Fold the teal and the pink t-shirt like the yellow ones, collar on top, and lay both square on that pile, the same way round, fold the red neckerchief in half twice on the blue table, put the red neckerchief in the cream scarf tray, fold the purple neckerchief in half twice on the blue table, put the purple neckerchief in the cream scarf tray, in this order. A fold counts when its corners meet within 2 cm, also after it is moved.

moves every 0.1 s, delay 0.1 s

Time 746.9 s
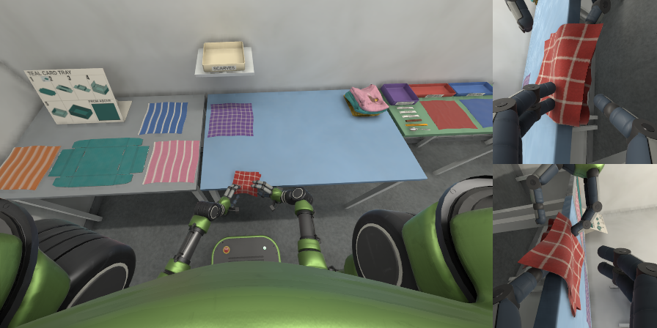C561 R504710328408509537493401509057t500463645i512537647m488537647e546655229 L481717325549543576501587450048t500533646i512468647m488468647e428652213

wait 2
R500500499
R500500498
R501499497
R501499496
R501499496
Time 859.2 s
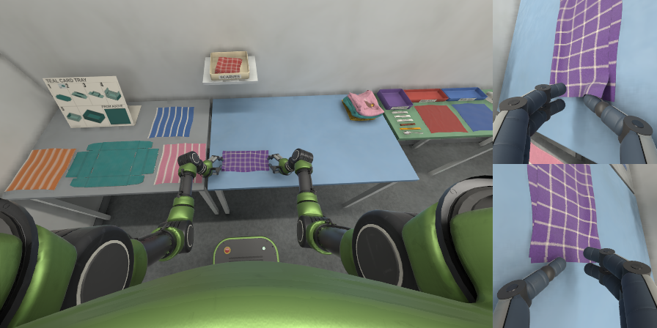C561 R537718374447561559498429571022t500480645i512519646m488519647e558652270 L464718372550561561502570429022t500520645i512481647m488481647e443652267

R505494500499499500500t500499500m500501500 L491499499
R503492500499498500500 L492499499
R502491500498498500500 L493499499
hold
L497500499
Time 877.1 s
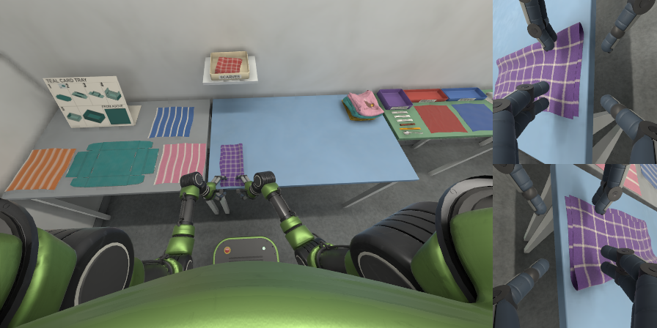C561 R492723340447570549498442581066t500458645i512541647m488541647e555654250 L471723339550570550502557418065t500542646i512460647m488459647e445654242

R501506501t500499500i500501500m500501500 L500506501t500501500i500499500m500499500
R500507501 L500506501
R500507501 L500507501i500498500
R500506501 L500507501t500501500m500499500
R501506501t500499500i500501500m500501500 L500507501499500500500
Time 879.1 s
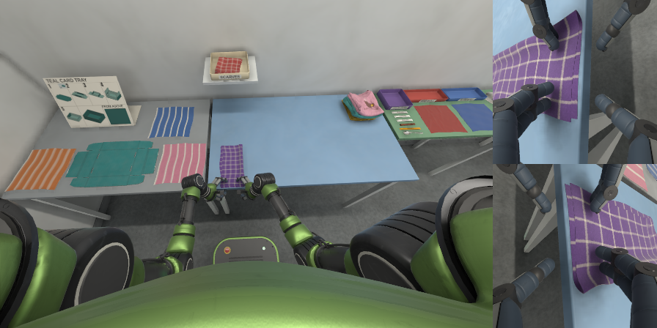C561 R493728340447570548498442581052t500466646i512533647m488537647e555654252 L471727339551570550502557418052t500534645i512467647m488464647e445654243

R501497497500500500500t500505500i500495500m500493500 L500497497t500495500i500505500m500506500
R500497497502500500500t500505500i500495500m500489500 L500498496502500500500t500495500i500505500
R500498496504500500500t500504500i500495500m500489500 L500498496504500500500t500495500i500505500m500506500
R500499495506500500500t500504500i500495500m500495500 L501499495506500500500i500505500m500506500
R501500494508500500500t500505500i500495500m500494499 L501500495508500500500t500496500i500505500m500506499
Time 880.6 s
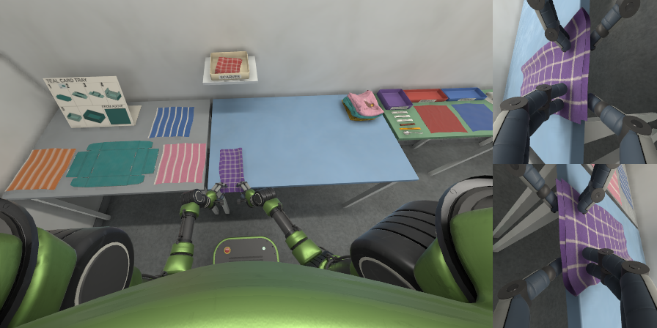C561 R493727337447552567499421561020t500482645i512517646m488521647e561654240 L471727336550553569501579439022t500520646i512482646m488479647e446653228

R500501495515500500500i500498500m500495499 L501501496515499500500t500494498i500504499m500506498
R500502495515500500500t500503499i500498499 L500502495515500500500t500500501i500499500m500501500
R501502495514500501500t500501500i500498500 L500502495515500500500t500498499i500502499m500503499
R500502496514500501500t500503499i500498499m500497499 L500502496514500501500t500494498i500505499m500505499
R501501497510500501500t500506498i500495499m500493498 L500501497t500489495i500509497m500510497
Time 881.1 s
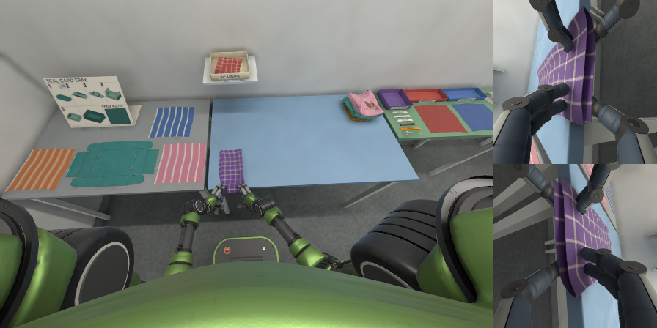C561 R493727336447538576499410544015t500485645i512515646m488518647e565653236 L471727335550538578501589455015t500516645i512484646m488483646e446651222

Rt500501500i500499500m500498499 L500500498506500501500
Rt500504499i500497499m500494498 Lt500493498i500506498
R500500499t500498501i500501501m500498500 Lm500508497
Rt500497501i500502501 L500501499t500498500m500507498
Lt500499500i500502500m500506498
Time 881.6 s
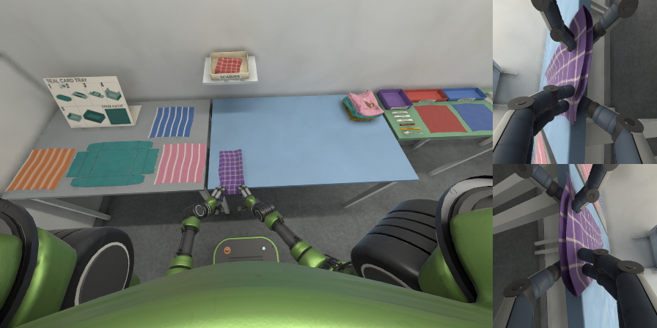C561 R493728335447531579500407536008t500488644i512512645m488516646e566653236 L471727334550531581500593464000t500506641i512491644m488486645e446651221

Lt500502501i500500501m500504499
Rt500499501m500497500 Lt500503502i500499501m500503500
Lt500504502m500502500
Rm500496499 Li500498501
Rm500496499 Lt500503501m500502500
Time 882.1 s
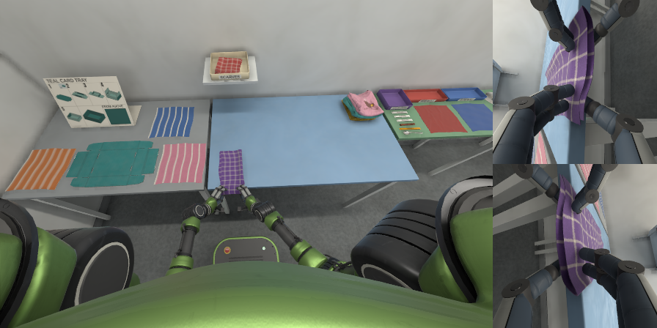C561 R493728335447531579500407536013t500485645i512514646m488516647e566653236 L470727334550531581500593464003t500509643i512491645m488486646e446651221

Rm500496499 Lt500502501
Rm500496499 Li500499501m500502500
Rm500495499 Lt500501501
R500499500t500501500m500496499 L500499500499500499500i500499500
R500497500499500500500 L500496500t500501500i500499500
R500494500497500500500t500502499i500499500 L501494500497500499500t500502500
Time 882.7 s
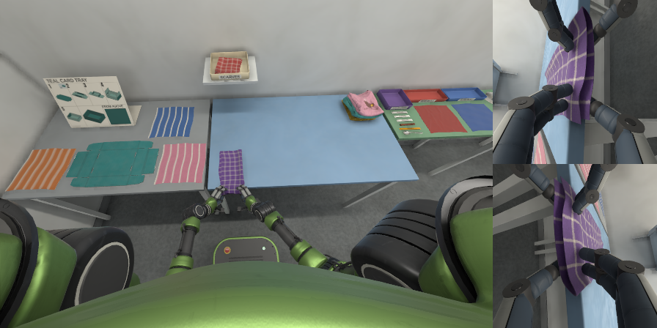C561 R493727335447531579499407536013t500485646i512514646m488515647e566653236 L471727334550531581501593464008t500512645i512489646m488485647e446651221

R500493500496500500500t500501500m500497499 L501492500497500500500i500499501
R500492499496500500500t500502499 L501492499496500500500t500500501m500502500
R500493499497500500500t500506498i500496499m500496499 L500493499497500500500t500498499i500501499m500502499
R499493499497500500500t500510496i500493497m500492497 L500494499497500500500t500494498i500505498m500504498
R499495500497500500500t500511495i500491496m500491496 L500495500497500500500t500498499i500502499m500501499
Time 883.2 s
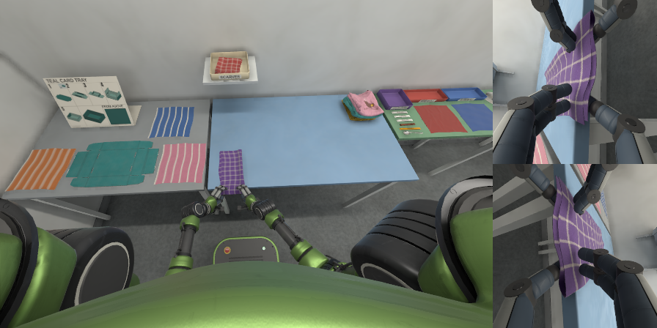C561 R493725335447534577499408540005t500489644i512512646m488511646e566652235 L471725334550535579501591460007t500513645i512488646m488488646e446651220

R500495500497500500500t500509496m500492497 L500496500497500500500t500496499i500504499m500503499
R500497500497500500500 L500496501497500500500t500502501i500498501m500498501
R500498500 Lt500497499i500502500m500502500
R500499500498500500500t500505498i500496499 L500498500498500500500t500493497i500505498m500505498
Lt500490496i500508497m500508497
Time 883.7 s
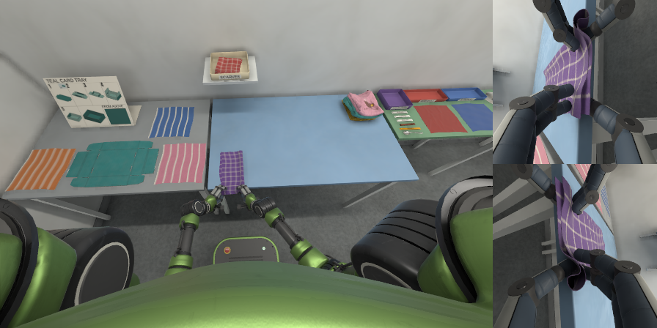C561 R493724335447537576499410544000t500494642i512507644m488507645e566652235 L471723334550538578501590456002t500509644i512491646m488490646e446651220

R500499499498500500500 L500500499499500500500i500507497
R500500499i500495499 L501500499499500500500m500506498
Rt500506498 Li500506498
Ri500495498 L500500499t500493497
Rm500494498 L500500499
Ri500495498
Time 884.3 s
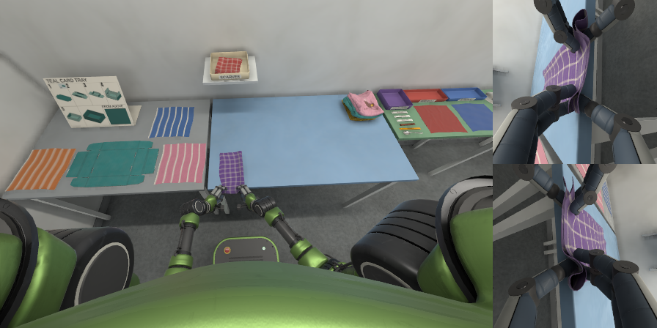C561 R492724335447539575499411546000t500494643i512507645m488507645e566653235 L471724334550539578501589455000t500506643i512493645m488493645e446651220

Li500507497m500506498
Ri500494498
Rt500507497
Rm500493497
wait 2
R500498500 L500498500
R500496500 L500496500
R500494500 L500494500499500500500
R500493500 L500493500
R500492500 L500492500
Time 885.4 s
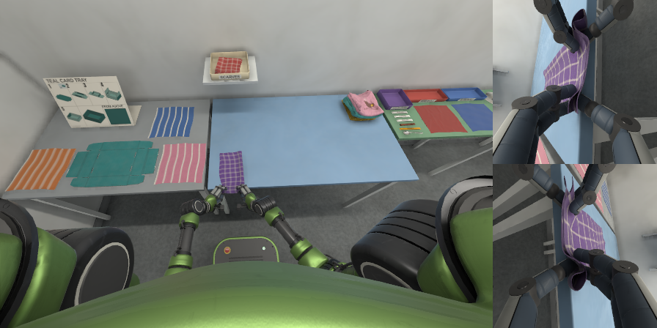C561 R492723335447539575499411546000t500494643i512507645m488507645e566652235 L471723334550539577501589454000t500506643i512494645m488493645e446651220

R500491500499500500500 L500491500
R501489500 L500489500
R501488500 L500488501
R500487500 L500487500
R500486500 L500486500499500500500
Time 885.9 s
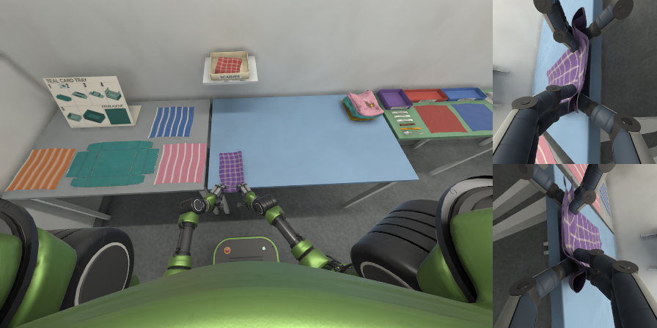C561 R493719335447540575499411546000t500494643i512507645m488507645e566652234 L471719334550540577501589454000t500506643i512493645m488493645e446650219

R500485500499500500500 L500485500
R500484500 L500483500
R500483500 L500482500499500500500
R500481500499500500500 L500481500
R500479500498500500500 L500480499498500500500
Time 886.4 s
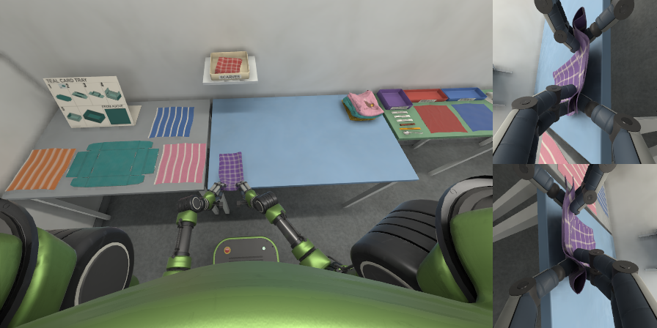C561 R493713336447540574499412547000t500494643i512507645m488507645e567652233 L471713335550541577501588453000t500506643i512494645m488493645e446650218

R500478499 L500478499498500499500
R500476499498500500500 L500476499497500499500
R500474498497500500500 L500474498
R500472497497500500500 L501472497497500500500
R500470496497500500500 L500470496497500500500
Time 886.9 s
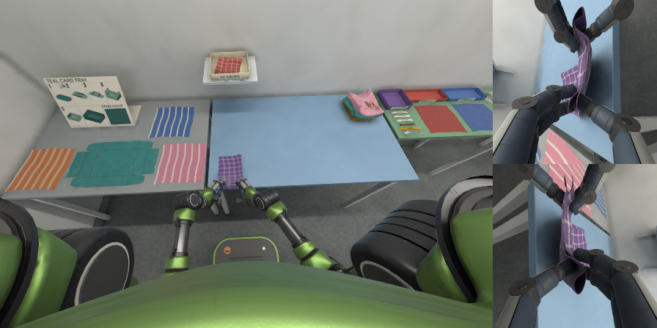C561 R492704335447543573499413550000t500494643i512507645m488507645e567652231 L471704334550543575502587450000t500506643i512494645m488493645e447650216

R500469495497500500500 L500469495497500500500
R500468495497500500500 L500468495497500500500
R501468494497500500500 L500468494497500500500
R501469494497500500500 L501469494497500500500
R501470494497500500500 L501470494497500500500
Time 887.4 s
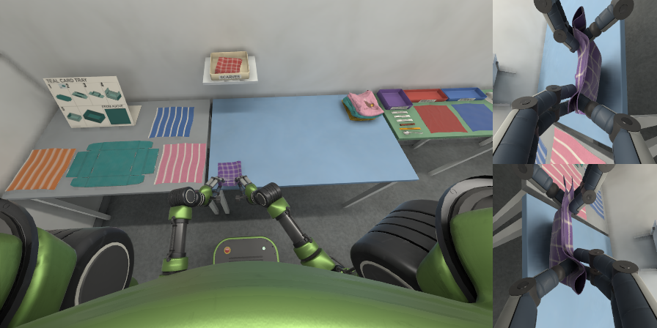C561 R493693334447546571499416554000t500494643i512507645m488507645e568651231 L471692333550546574501584446000t500506643i512493645m488493645e447649215

R500471494 L501471494
R500472493498500500500 L500472493498501500500
R500473492 L500473492
R500474492 L500474492
R500475492499500500500 L500475492499500499500
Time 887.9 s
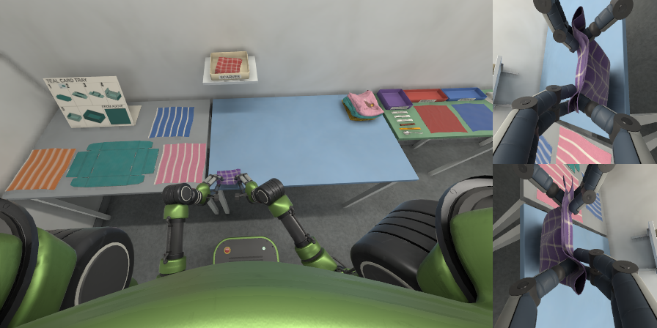C561 R493682331447548570499417556000t500494643i512507645m488507645e568651230 L471681330550548572501583444000t500506643i512493645m488493645e447649214

R500477491 L500477492
R500478491 L500478491
R501479491 L501479491
R500480491 L501480491
R501481491 L501481490
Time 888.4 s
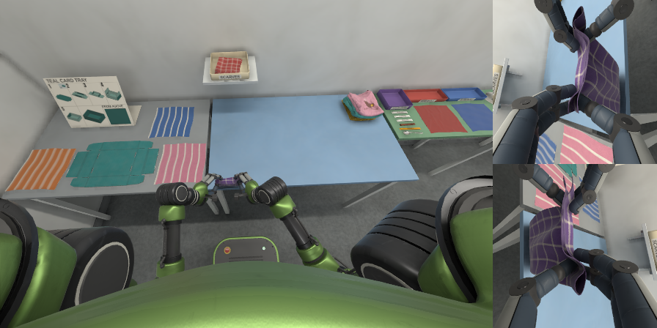C561 R493673328447549569499418557000t500494643i512507645m488507645e569651230 L471673327550549572502582443000t500506643i512494645m488493645e447648213

R500482491 L500482490
R501483491 L500483491
R500485492 L500485492
R500487492 L500487493
R500488493 L500488493
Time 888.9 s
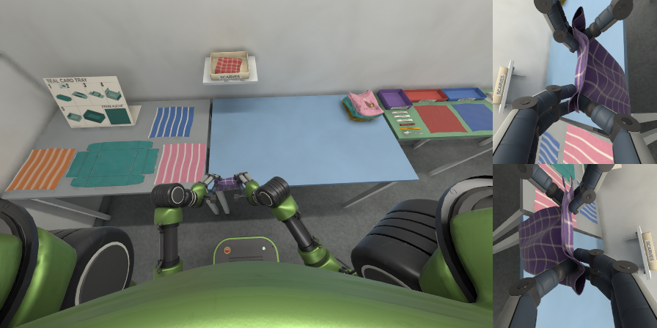C561 R493666325447549569499418557000t500494643i512507645m488507645e570651230 L471666324550549571502582443000t500506643i512493645m488493645e447648211

L500491495
R500495497
hold
hold
hold
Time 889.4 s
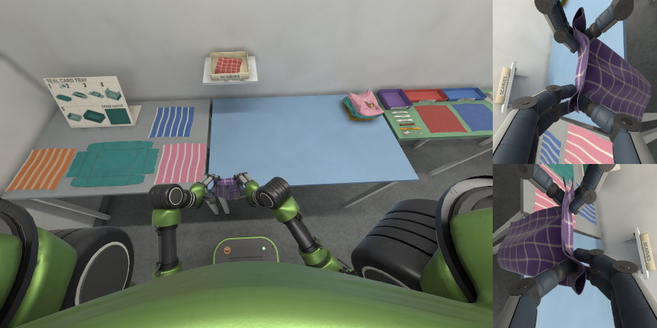C561 R493664323447549569499418557000t500494643i512507645m488507645e571651230 L471664322550549572502582443000t500506643i512494645m488493645e447647210

hold
hold
hold
hold
hold
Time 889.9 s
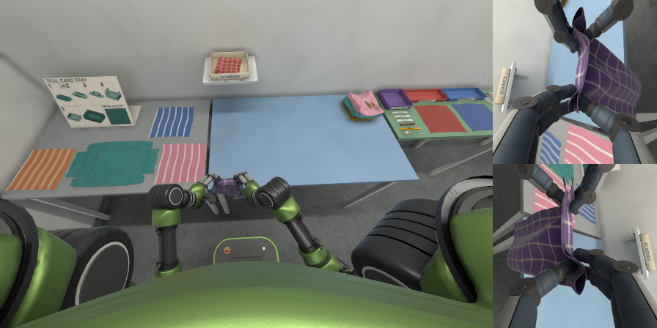C561 R493664323447549569499418557000t500494643i512507645m488507645e571651230 L471664322550549572502582443000t500506643i512494645m488493645e447647210

hold
hold
hold
hold
hold
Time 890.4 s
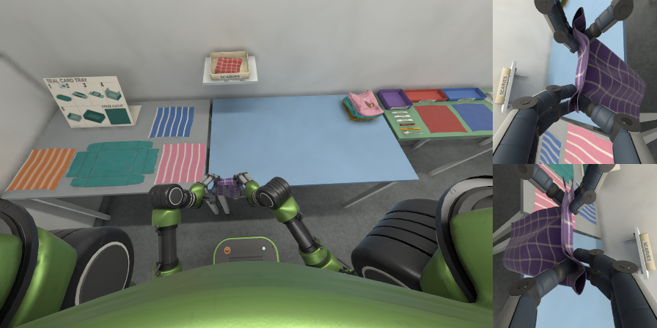C561 R493664323447549569499418557000t500494643i512507645m488507645e571651230 L471664322550549572502582443000t500506643i512494645m488493645e447647210

hold
hold
hold
hold
hold
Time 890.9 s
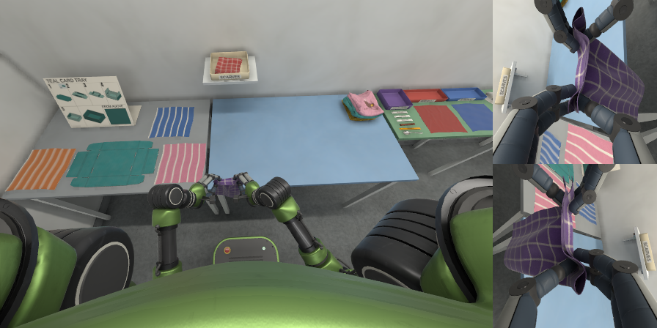C561 R493664323447549569499418557000t500494643i512507645m488507645e571651230 L471664322550549572502582443000t500506643i512494645m488493645e447647210

hold
hold
hold
R501502500499500500500 L500503500499500500500
R500504500 L500505500
R500506500 L500508500
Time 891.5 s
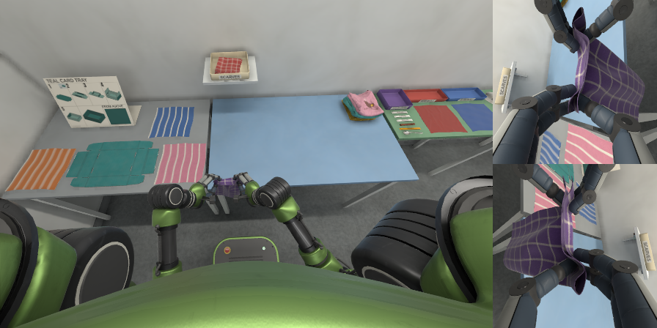C561 R493664323447549569499418557000t500494643i512507645m488507645e571651230 L471664322550549571502582443000t500506643i512494645m488493645e447647210

R500507500 L500509501
R500507501499500500500 L500510501499500500500
R501508501 L500511501
R500508502 L500511502
R500509503499500500500 L500511503499500501500
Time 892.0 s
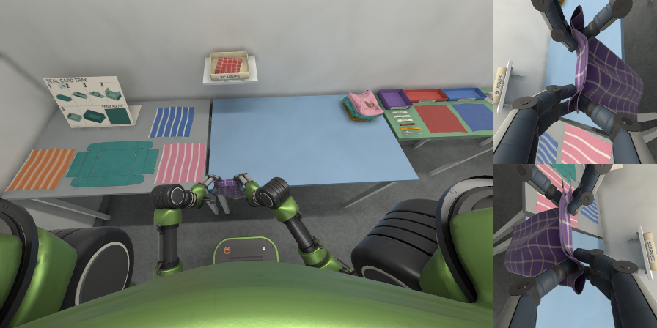C561 R493667324447550569499419558000t500494643i512507645m488507645e571651230 L471667323550550571502581442000t500506643i512494645m488493645e447647210

R500508504 L500511504
R500508505498500500500 L500510504498500500500
R500508505 L500509505
R500507506498500500500 L500508506498500500500
R500506508 L500507508
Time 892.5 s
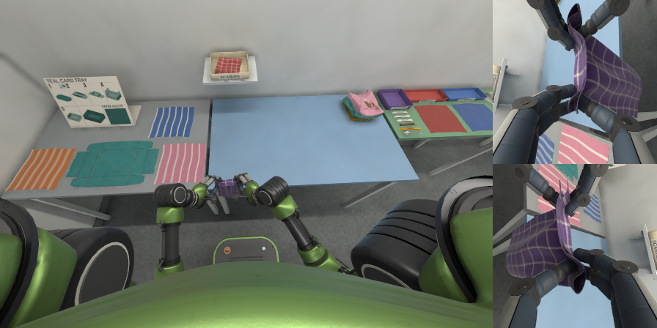C561 R493670325447551568499420560000t500494643i512507645m488507645e570651230 L471672324550551570501580440000t500506643i512494645m488493645e447648212

R500505511498500500500 L500506510498500500500
R500505514 L500505513
R500505517 L500505517498500500500
R499505521498500500500 L499505520
R499504523 L499504523498500500500
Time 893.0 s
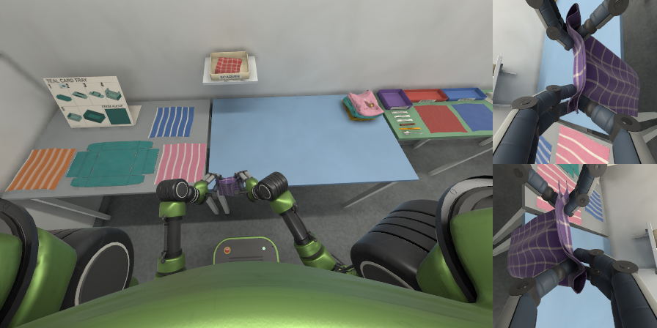C561 R493672330447552567499421561000t500494643i512507645m488507645e566652233 L471674328550553569502579439000t500506643i512494645m488493645e447650217

R499504526 L499504525
R500504527499500499500 L499504526498500500500
R500504528498500499500 L499504527
R500504527 L500504526
R499505526498500500500 L500505525499500500500
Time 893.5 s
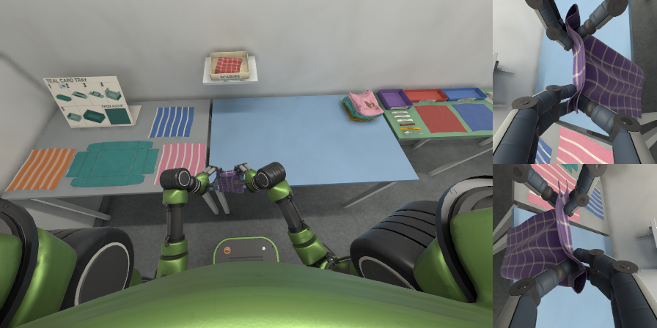C561 R492674340447554565499422563000t500494643i512507645m488507645e561654241 L471676338550554567501577437000t500506643i512494645m488493645e446653228

R499505525 L500505524498500500500
R500506523499500500500 L499506523
R500507522499500500500 L499506522
R500507521 L499507521
R500508521499500500500 L499507520499500500500
